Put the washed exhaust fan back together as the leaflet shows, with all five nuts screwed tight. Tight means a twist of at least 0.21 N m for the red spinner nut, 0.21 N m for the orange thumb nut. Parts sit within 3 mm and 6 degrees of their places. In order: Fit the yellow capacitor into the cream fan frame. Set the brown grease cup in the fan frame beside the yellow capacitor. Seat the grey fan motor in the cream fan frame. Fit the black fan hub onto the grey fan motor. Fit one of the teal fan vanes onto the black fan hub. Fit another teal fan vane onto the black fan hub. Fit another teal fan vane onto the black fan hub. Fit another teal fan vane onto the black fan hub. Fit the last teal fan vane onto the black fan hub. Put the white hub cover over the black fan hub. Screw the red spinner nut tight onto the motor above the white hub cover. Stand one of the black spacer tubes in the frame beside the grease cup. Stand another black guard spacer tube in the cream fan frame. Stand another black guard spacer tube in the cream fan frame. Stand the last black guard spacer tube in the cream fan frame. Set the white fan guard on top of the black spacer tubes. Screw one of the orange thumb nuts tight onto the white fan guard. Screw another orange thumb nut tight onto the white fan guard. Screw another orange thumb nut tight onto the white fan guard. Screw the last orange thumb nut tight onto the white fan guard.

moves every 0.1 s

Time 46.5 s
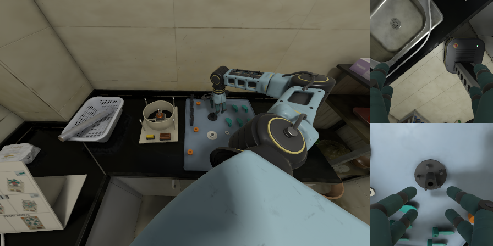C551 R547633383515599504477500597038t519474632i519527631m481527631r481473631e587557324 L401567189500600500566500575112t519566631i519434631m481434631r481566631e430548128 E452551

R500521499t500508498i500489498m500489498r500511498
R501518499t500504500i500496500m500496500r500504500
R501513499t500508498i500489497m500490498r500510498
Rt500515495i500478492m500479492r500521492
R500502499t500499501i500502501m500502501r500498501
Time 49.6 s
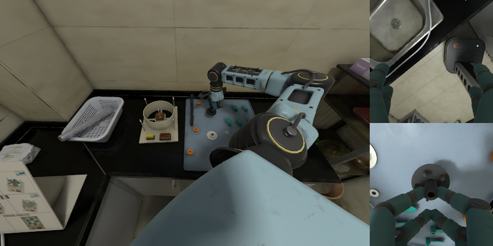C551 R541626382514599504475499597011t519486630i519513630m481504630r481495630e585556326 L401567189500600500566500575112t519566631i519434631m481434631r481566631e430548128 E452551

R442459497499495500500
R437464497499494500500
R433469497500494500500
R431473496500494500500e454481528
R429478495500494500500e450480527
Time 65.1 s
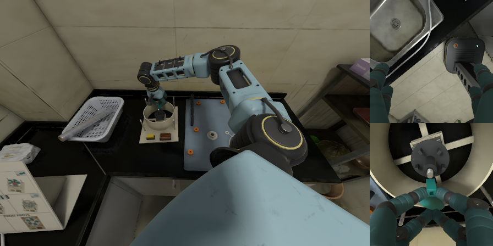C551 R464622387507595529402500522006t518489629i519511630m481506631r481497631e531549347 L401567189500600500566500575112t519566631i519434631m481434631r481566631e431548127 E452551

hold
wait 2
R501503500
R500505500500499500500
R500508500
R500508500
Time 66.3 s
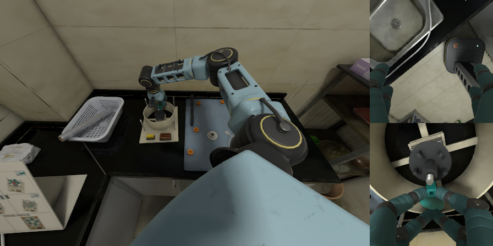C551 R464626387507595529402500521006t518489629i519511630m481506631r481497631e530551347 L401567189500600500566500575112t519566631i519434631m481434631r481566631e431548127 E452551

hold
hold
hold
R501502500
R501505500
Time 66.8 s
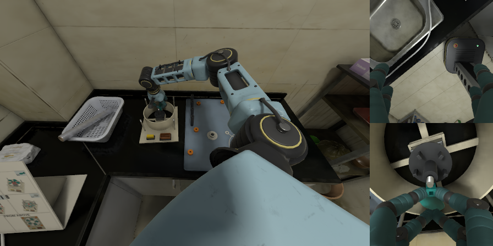C551 R464627387507595529402500521006t518489630i519511630m481506631r481497631e530551347 L401567189500600500566500575112t519566631i519434631m481434631r481566631e431548127 E452551

R501507499
R501507499
hold
hold
hold
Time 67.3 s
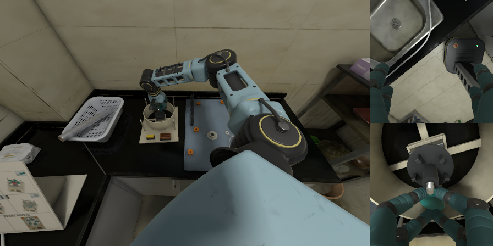C551 R464629387507595529402500521006t518489630i519511630m481506631r481497631e529552347 L401567189500600500566500575112t519566631i519434631m481434631r481566631e431548127 E452551

Rt500516492i500473484m500473483r500527482
Rt500506498i500490496m500490495r500510495
Rt500499500i500501500m500501500r500499500
Rt500497500i500503500m500503500r500497500
Rt500496500i500505500m500505500r500495500
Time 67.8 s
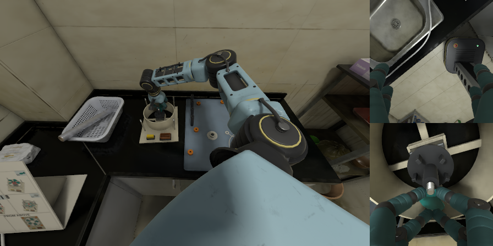C551 R464629387507595529402500521011t518486630i519513630m481509631r481494631e530552347 L401567189500600500566500575112t519566631i519434631m481434631r481566631e431548128 E452551

Rt500492500i500508500m500510500r500487500
Rt500494501i500506501
Rt500498501i500502501
R501498499
R501491499r500498500
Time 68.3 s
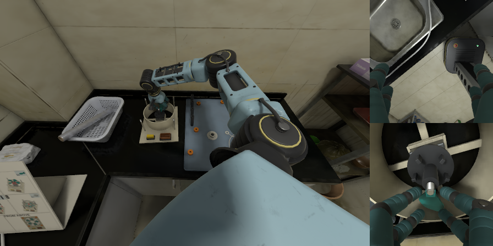C551 R464629387507595529402500521023t518480631i519519631m481518631r481482631e530552347 L401567189500600500566500575112t519566631i519434631m481434631r481566631e431548127 E452551

R504483499m500501500
R516477497500499501500e519488501
R531476495
R549479493500498500500
R562483491499497500500
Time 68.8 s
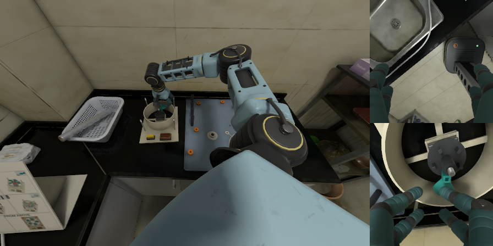C551 R473621385505595530402499519022t518481631i519519631m481519631r481481631e541548347 L401567189500600500566500575112t519566631i519434631m481434631r481566631e431548127 E452551

R571488489499496499500
R575491488499497499500
R576494488500497499500
R576496488500497499500
R576499487500496499500
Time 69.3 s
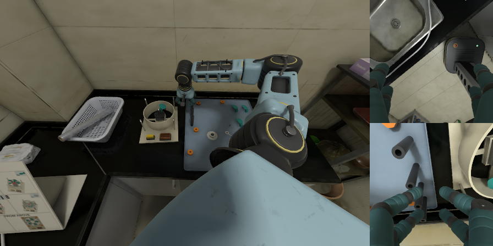C551 R504617381503595530401499514022t518481631i519519631m481519631r481481631e573552337 L401567189500600500566500575112t519566631i519434631m481434631r481566631e430548128 E452551

R577501487499497499500e558521448
R577502487499497499500
R576504487499497499500
R576505488500497499500
R577506488500497499500e531512435
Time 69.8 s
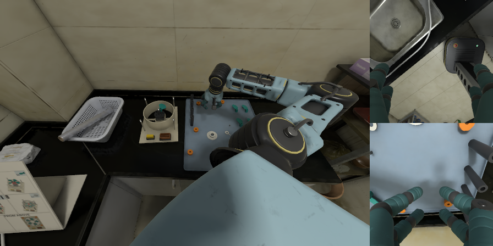C551 R537618376502596530400499509022t518481631i519519631m481519631r481481631e595560312 L401567189500600500566500575112t519566631i519434631m481434631r481566631e430548128 E452551

R577508488500497499500e524510436
R576510488500497499500e517507440
R574514488500497499500e511503447
R570517488500497499500
R561521490500497499500e505490468
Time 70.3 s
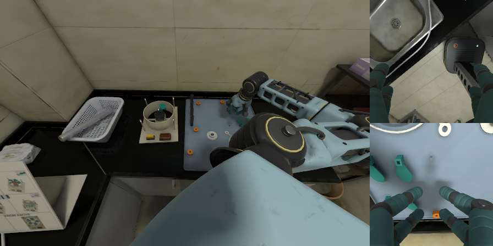C551 R569623371500595530400499503022t518481631i519519631m481519631r481481631e603563287 L401567189500600500566500575112t519566631i519434631m481434631r481566631e430548128 E452551

R548523492e504481482
R530523495500499499500e503478495
R515521498e501482505
R505514499e500489507
hold
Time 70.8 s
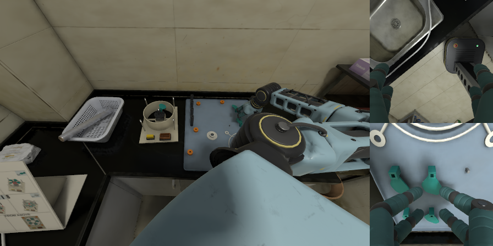C551 R582632369500596530400500501022t518481631i519519631m481519631r481481631e604556284 L401568189500600500566500575112t519566631i519434631m481434631r481566631e430548128 E452551

hold
hold
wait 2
R499500501
R498500501
hold
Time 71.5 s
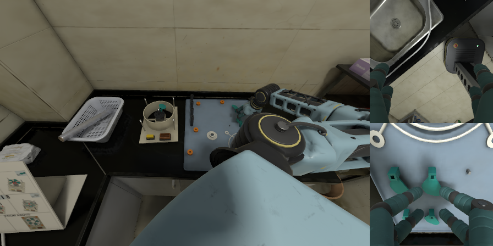C551 R582633369500596530400500501022t518481631i519519631m481519631r481481631e604555284 L401567189500600500566500575112t519566631i519434631m481434631r481566631e430548128 E452551

hold
hold
R499504499
R499509497500499500500e500494504
R499516498e500490507
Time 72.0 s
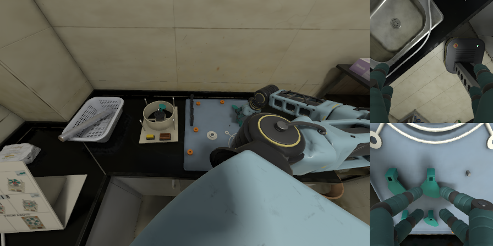C551 R582635369500596530400500501022t518481631i519519631m481519631r481481631e604555285 L401567189500600500566500575112t519566631i519434631m481434631r481566631e430547128 E452551

R500521498
R500519500
R500514499
hold
hold
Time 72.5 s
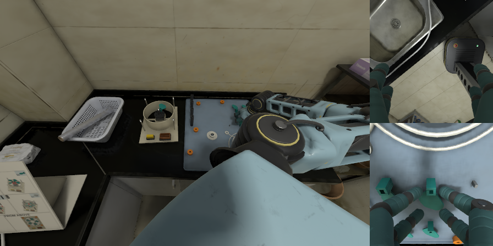C551 R582641368500596530400500500022t518481631i519519631m481519631r481481631e603553288 L401567189500600500566500575112t519566631i519434631m481434631r481566631e430548128 E452551

hold
R500500500t500505500i500495500m500495500r500505500
hold
Rt500506500i500495500m500495500r500505500
Rt500506500i500495500m500495500r500506500
Rt500506500i500495500m500495500r500505500
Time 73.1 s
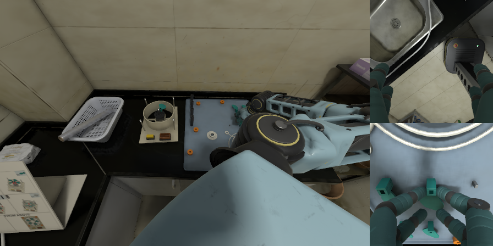C551 R582641369500596530400500500011t518487632i519514631m481514631r481487631e603554288 L401567189500600500566500575112t519566631i519434631m481434631r481566631e430548128 E452551

Rt500500499i500500499m500495500r500506500
Ri500500499m500495500r500506500
Rm500495500r500506500
Rr500502500
Rt500510496i500485494m500487493r500513493
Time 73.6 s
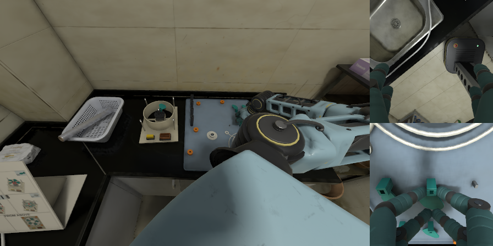C551 R582641368500596530400500500011t518487631i519514631m481508632r481493632e603554288 L401567189500600500566500575112t519566631i519434631m481434631r481566631e430548128 E452551

Rt500519491i500473485m500475483r500525483
Rt500524487i500465478m500467475r500533475
R499498500m500469477
R499491500t500522488r500531476
R498482500500501500500
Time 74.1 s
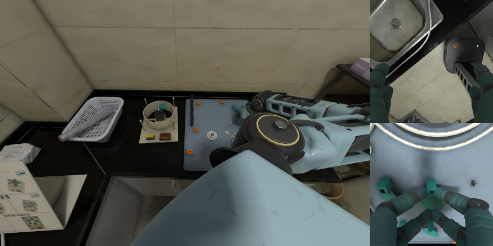C551 R582640368500596530400500500006t518489630i519512630m481505630r481496630e603553288 L401567189500600500566500575112t519566631i519434631m481434631r481566631e430548128 E452551

R491474500500503500500
R481470501500507500500
R465469503500513500500e499498509
R450470505500519500500e497503522
R437473507500523500500e493506537
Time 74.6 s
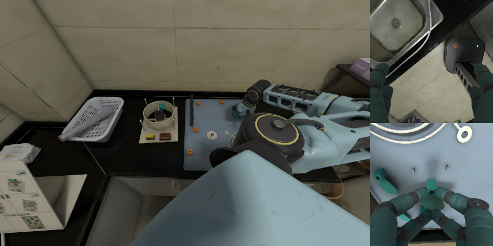C551 R571628369504596529401500514006t518489630i519512630m481505630r481496630e603551290 L401567189500600500566500575112t519566631i519434631m481434631r481566631e430548128 E452551

R430476507500526500500e487505552
R427479508500527500500e480507561
R426482507500528500500
R426484507500528501500
R426485506500528501500
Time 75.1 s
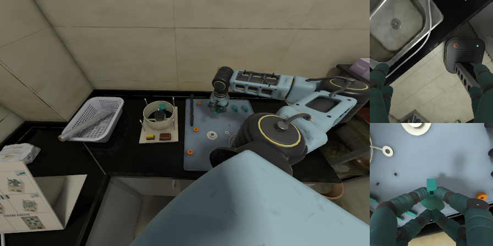C551 R540619372516596525415501552006t518489630i519512630m481505630r481496630e594553315 L401567189500600500566500575112t519566631i519434631m481434631r481566631e430548128 E452551

R426486507500528501500
R425488507500528500500
R425490506500528500500
R424491506501528500500
R424494506501528501500
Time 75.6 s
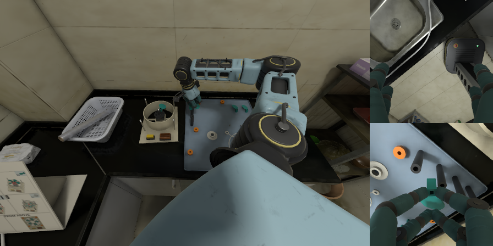C551 R508614375525595516445501583006t518490630i519512630m481505630r481496630e566552341 L401567189500600500566500575112t519566631i519434631m481434631r481566631e430548127 E452551

R425496506501528501500e421496525 Le500500500
R428500505501527501500e421498516
R433504505501525501500e425500508
R445511505501521501500
R459516504501515501500
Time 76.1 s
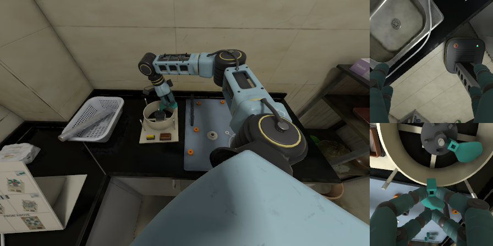C551 R480614377530595505479501598006t518490630i519512630m481505630r481496630e532552347 L401567189500600500566500575112t519566631i519434631m481434631r481566631e431548128 E452551

R476520502501509501500
R490520501
R499514501
R502507501
hold
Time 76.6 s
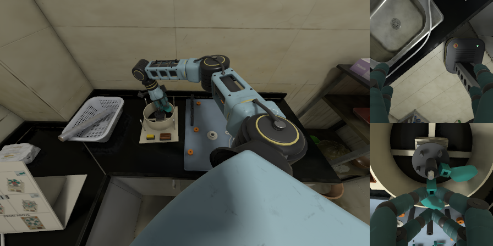C551 R471621378530595502490501599006t518490630i519512630m481505630r481496630e524555346 L401567188500600500566500575112t519566631i519434631m481434631r481566631e431548127 E452551

hold
hold
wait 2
R502500499
hold
R502499499
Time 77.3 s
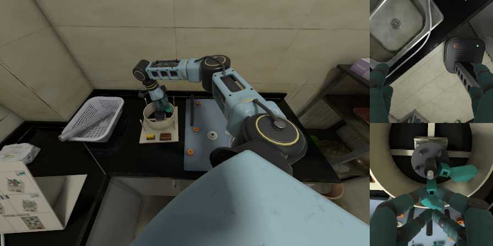C551 R472622378530595503490500599006t518490630i519512630m481505630r481496630e525555346 L401567189500600500566500575112t519566631i519434631m481434631r481566631e431548128 E452551

hold
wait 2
R502502499
R503505499
R503507499
R503507499
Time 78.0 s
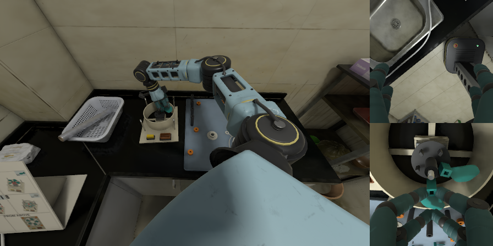C551 R472623378530595503489500599006t518490630i519512630m481505630r481496630e525556347 L401567189500600500566500575112t519566631i519434631m481434631r481566631e431548128 E452551

R502506499
R501505499
R501505500
R501505500
R501504500t500521489i500466477
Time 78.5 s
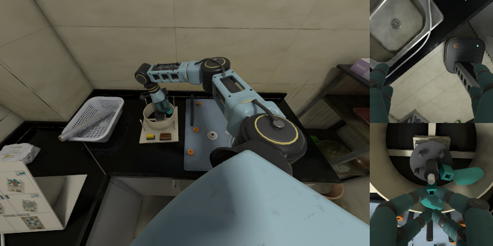C551 R473626378530595503490500599006t518490630i519512630m481505630r481496630e525557346 L401567189500600500566500575112t519566631i519434631m481434631r481566631e431548128 E452551

hold
hold
hold
R501502499
R500504499
R500506499
